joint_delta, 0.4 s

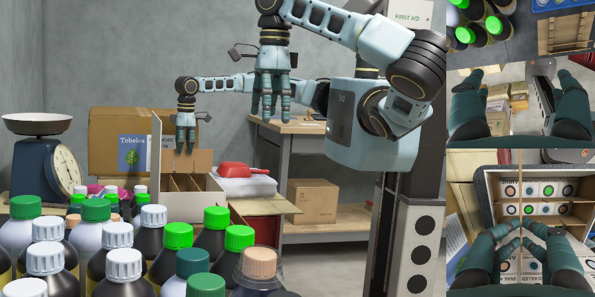R joints 104 59 -108 84 98 -85 -75, 523 -363 931, 0 1 -100, -14 99 1, 0, tips 19 -6 129, 19 7 130, -19 7 130, -19 -5 130. L joints 144 66 -111 111 -59 109 -44, 371 288 1137, 0 0 -100, 0 -100 0, 112, tips 19 66 131, 19 -66 131, -19 -66 131, -19 66 131. Torso joints 652. Base. Camera 565 1209 1226, -11 -98 -18, -99 10 6

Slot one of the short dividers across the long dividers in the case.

R482484501474502515489500t500520488i500469478m500469478r500531478
